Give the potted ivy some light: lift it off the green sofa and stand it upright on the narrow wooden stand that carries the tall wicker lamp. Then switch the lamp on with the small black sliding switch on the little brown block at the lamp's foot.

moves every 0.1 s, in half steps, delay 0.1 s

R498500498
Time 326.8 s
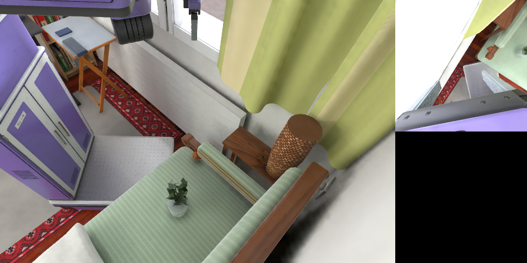C555 R500652491500600500500500400110e419598521

R498512492500498502500
R498530484500496504500
R498554474498494506500
R497574466496492510500
R495586458496490514500
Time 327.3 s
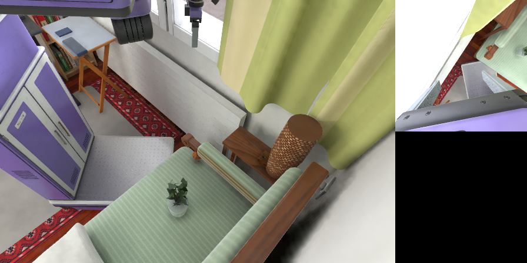C555 R500661487496600499503499400110e422601522

R493592452498490514500
R489594448498490514500e570548513
R485592444496488514500e570554507
R483590442496488514500e568562503
R481588440496488514500e568568497
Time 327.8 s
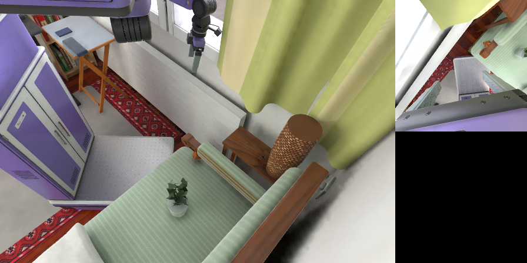C555 R497689472480598494515497401110e438617524

R477586438498490514500e566570493
R473584434498494512500e562568489
R471580433500498508500e558568485
R469578433504502506500e560572479
R463574433506504506500
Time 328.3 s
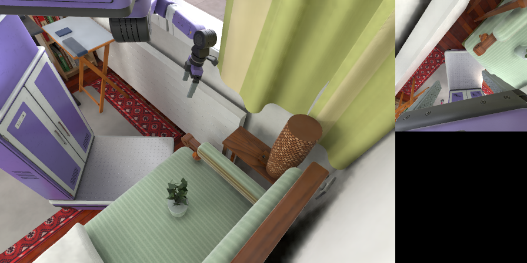C555 R490712454470595494520500402110e451636521

R459570431504506506500
R457568427504506506500
R455564427504504506500
R453560425504504504500
R451556423504506504500
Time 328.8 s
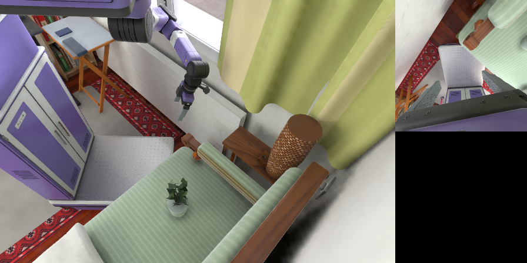C555 R478731435464593499515505401110e463655511

R451554421504506506500
R454552419504504506500
R458550413504504506500
R460548413504506506500e558564415
R464546415504506502500e561550419
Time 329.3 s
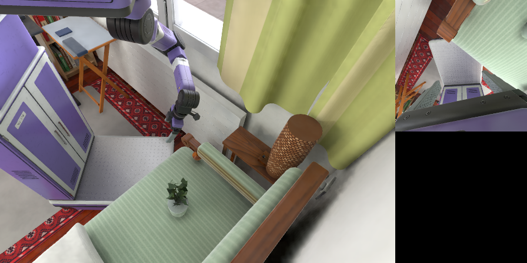C555 R467743414459591505510510401110e471671496

R471542421502504494500
R479536430502504482500e531536433
R489530440499504470500e541522443
R493526444497506464500e545514443
R493524444497506462500e549512433
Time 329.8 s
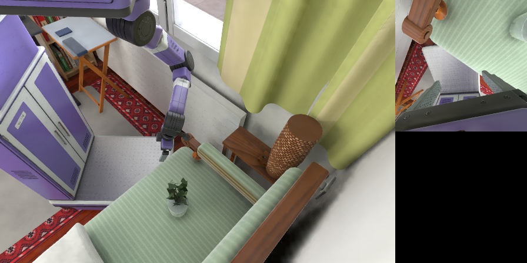C555 R461754395474596509507511401110e483683476

R495524444497504462500e549512421
R497524444497504462500e542514413
R497522442497506462500e530518405
R497520440497506462500e502526410
R497520440497504462500
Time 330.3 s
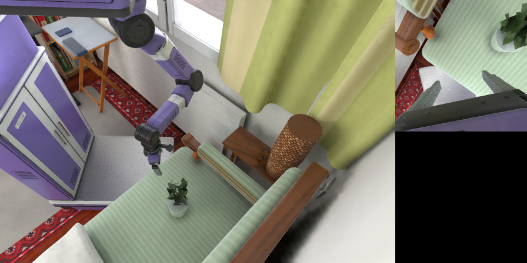C555 R460760378513599506505506400110e492690447

R497520440497504462500
R497518438497506462500
R499516436497506462500
R501516436497506462500
R501516436497506462500
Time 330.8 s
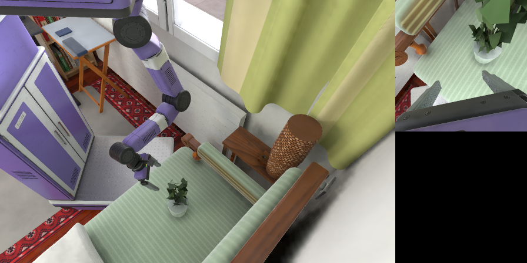C555 R459765361547588503502502400110e474699428

R501514432497506462500
R501512430497506462500
R501512436497504466500
R501510444497504468500
R501508458498506474500
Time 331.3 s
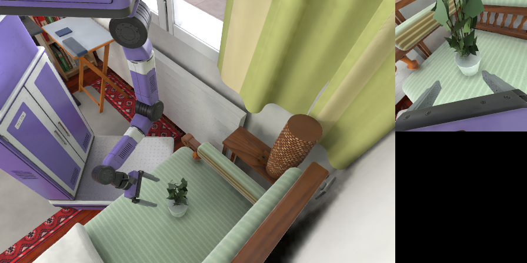C555 R459768345571571500499501400110e449703421

R499506472500506480500
R504504480e462492491
R502502490498502496500
hold
hold
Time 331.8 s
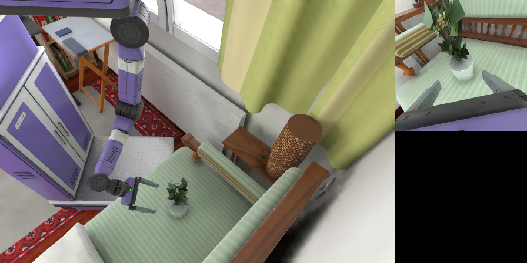C555 R459768340579562497497500400110e427701419

hold
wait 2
R498504498
hold
hold
R502504500
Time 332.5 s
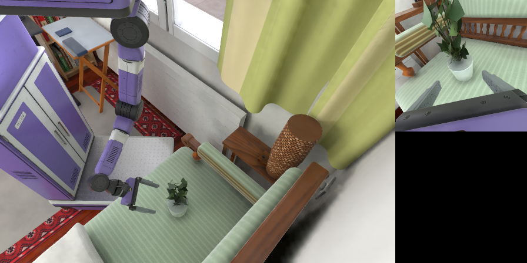C555 R459769339579562497496500400110e427701419

R518512498
R534520495498500498500
R550526495496500498500
R560530493494500498500
R560528495
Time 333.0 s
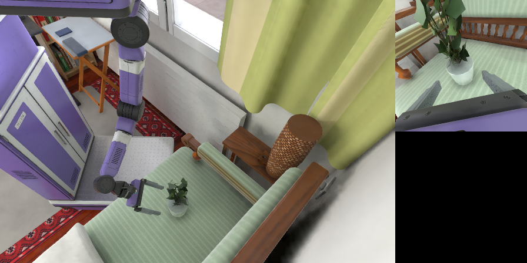C555 R468773338579561496496498400110e431701418

R554522497
R552518499
R552516499
R542514497
R532512497
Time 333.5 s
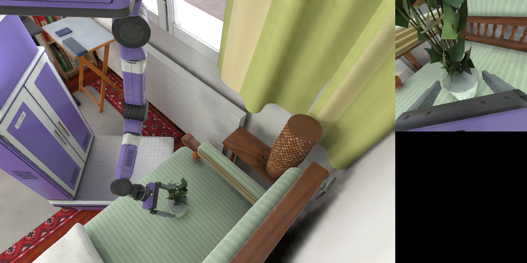C555 R482778338580560495497497400110e434702418

R516508500
hold
hold
R498500500500500500460
R498500500500500500460
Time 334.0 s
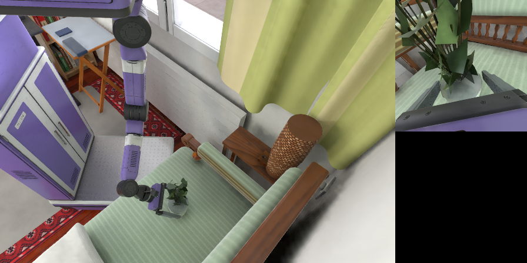C555 R486780337579561495496497400110e435702417

R498500500500500500460
R498500500500500500460
R498500500500500500490
R498500500500500500490
R498500500500500500490
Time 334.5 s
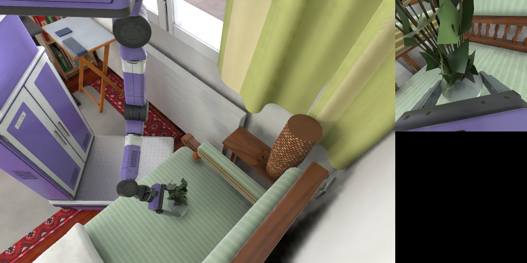C555 R486780337579561495497497400098e435702417

hold
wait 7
R498478502500500494500
R500452502502500490500
R508426504504500484500
R514406510506498478500
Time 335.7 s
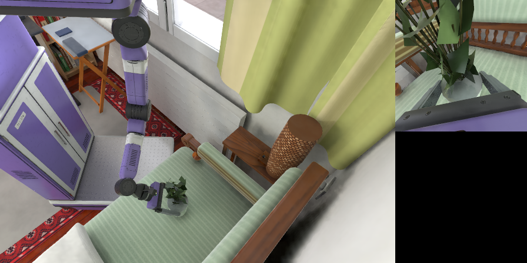C555 R486773337582557496496498400098e437702419

R526400520504492482500e570502511
R541402529502486492500e580500511
R553410539502482498500e580496513
R557414541502480498500
R561414543500480498500e546496515
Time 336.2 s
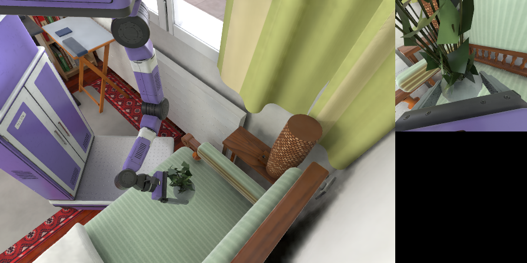C555 R498745345587549507508500400098e458702422

R561414543500482498500e526498520
R559416543500482496500e506500518
R559418545500480496500e490502512
R561424547500480498500e488502508
R565430553502480498500e486502504
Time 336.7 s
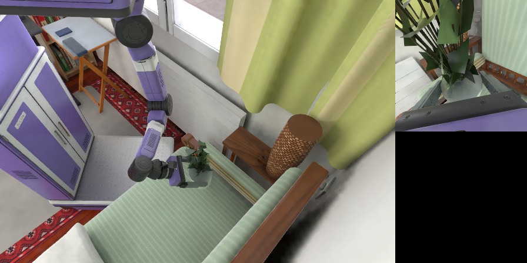C555 R515723357584550522525500403098e460702426

R569438557502480496500e484502500
R571448561500480496500e488502498
R573460565500480498500e492502496
R577470567500482498500e488502492
R577482571500482498500
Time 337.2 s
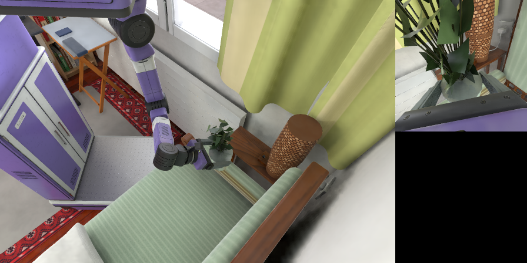C555 R536711373578549538543501410098e456703425

R575490573500480498500e451500461
R567500569500482498500e437496439
R563504561500486496500e447492429
R543508541500492498500e471494447
R526502526500494498500
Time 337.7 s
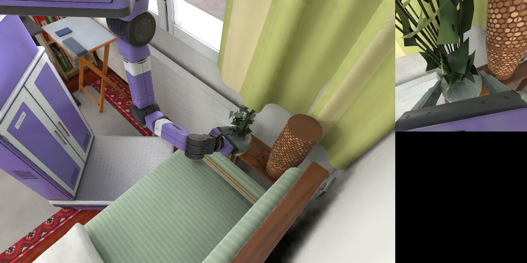C555 R554711390572549549556501417098e445702413

R510500512
R500500502
hold
hold
hold
hold
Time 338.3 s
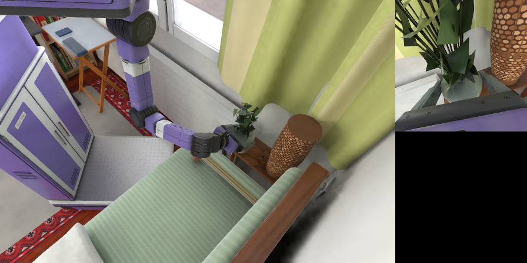C555 R557711391572549550557500418098e444701411

R494502502
R492502502
R494500502502500498500
hold
hold
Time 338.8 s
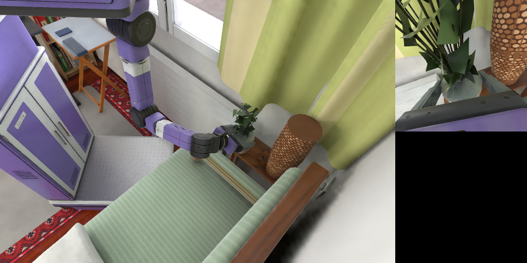C555 R556711391572548550557500418098e445702412

hold
R502504514496500504500
R512510526494498506500
R521512534494498506500
R521512534496498506500
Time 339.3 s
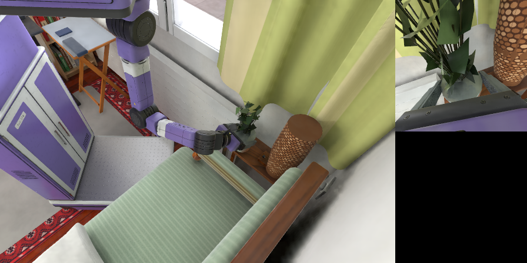C555 R560713395569553549558500418098e445701410

R517516530496498506500
R510518522496500504500
R504518512496500502500
R498516504
R494512502
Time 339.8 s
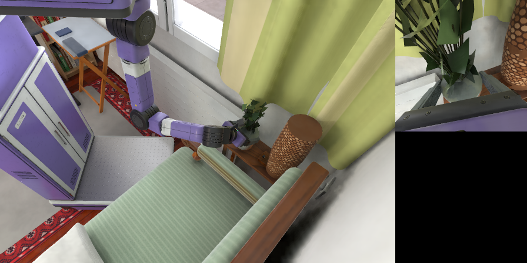C555 R564718400566557548559500419098e446701409

R492508502
R492506502
hold
hold
R494500502500500500500
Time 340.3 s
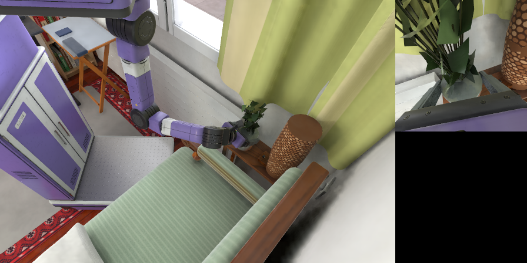C555 R564719400567557548559500419098e446701410

hold
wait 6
R494502502500500500512
hold
hold
hold
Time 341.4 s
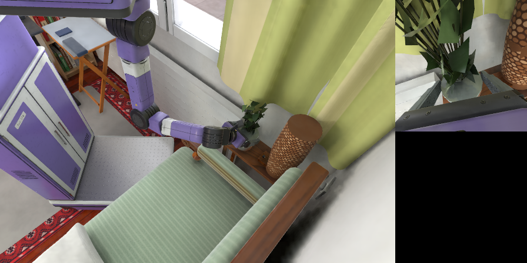C555 R564719400567557548559500419110e446701410

R492502500
R478504490
R462506479
R443506465
R433504453500500502460
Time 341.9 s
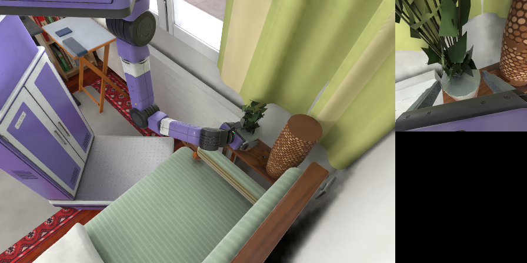C555 R559719396567557548558500419110e444702413

R437504437500498500460
R455506429502498498460
R497508434504496496460e476468396
R535510439504496496460e496458376
R559510441504496494460
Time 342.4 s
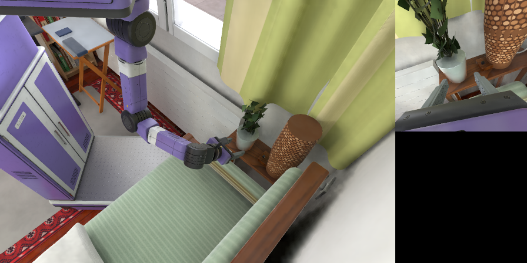C555 R550721379566555550560500420066e437696393

R571512443504498492460
R575514459504498494466
R572516481504498496500
R554516501
R532514513
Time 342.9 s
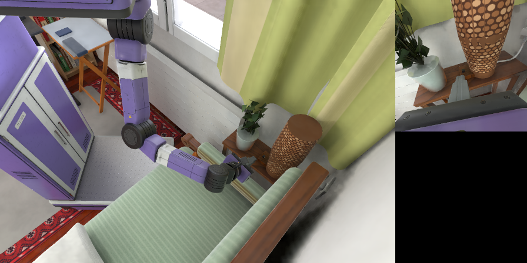C555 R569724368566550556564501423000e450686374

R514508514498502498500
hold
R498502502
hold
hold
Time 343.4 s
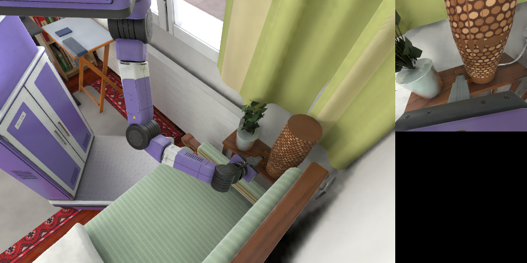C555 R572726370567550555563500422000e451686375

hold
hold
R498498502
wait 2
R508510512
R518520522
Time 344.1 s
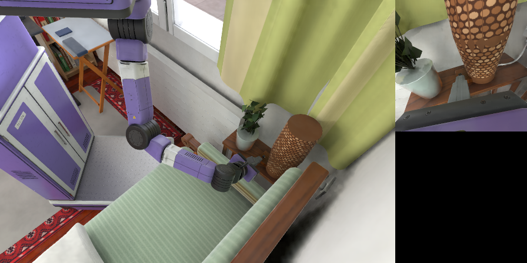C555 R573726370567550554563500422000e451686375

R523524530
R523522528
R518516524
R512508516
R510502514
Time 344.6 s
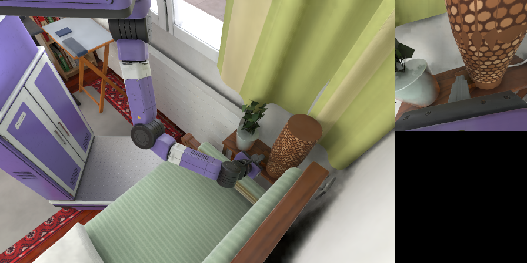C555 R579731376567550555563500422000e455687376

R508500514
R508500514
R508500514
R504500510
hold
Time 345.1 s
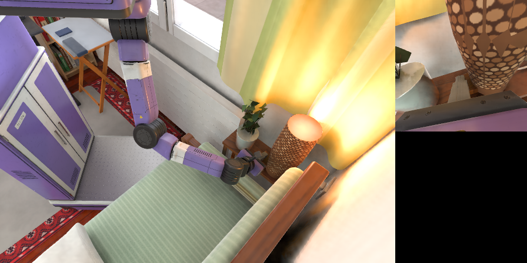C555 R582732379567550554563500422000e457687377

hold
R484494490e506500502
R470488479
R453482463
R441476453500500500540
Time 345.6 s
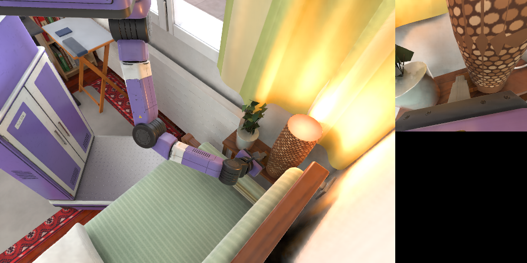C555 R579730377567550554563500422000e455688378

R435464449500500500540
R433458447500500500540
R437458451500500500540
R447464461502498500540
R463472473502498500540
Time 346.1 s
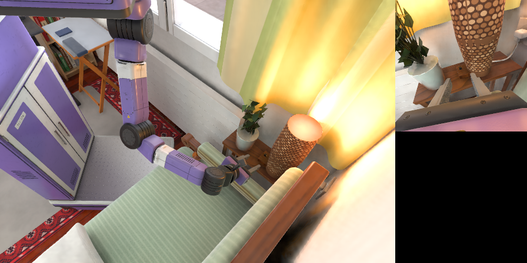C555 R561720362568550554562500422071e442686375

R476482482500500500529
R486492492500500500500
hold
hold
hold
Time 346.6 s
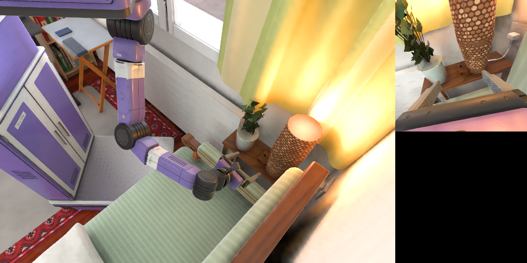C555 R557717359568550554562500422110e441685374

hold
hold
R498500500
hold
hold
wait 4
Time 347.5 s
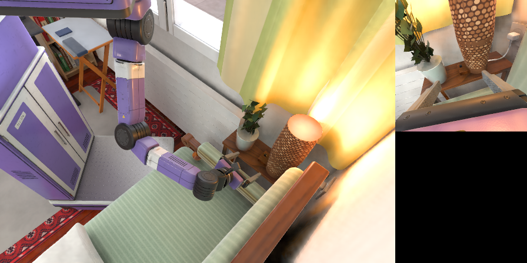C555 R557717359568550554563500422110e441685373

hold
hold
hold
hold
hold
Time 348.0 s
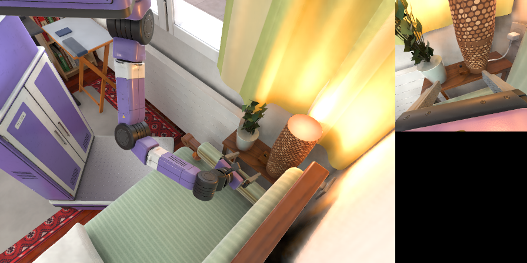C555 R557717359568550554563500422110e441685373

done
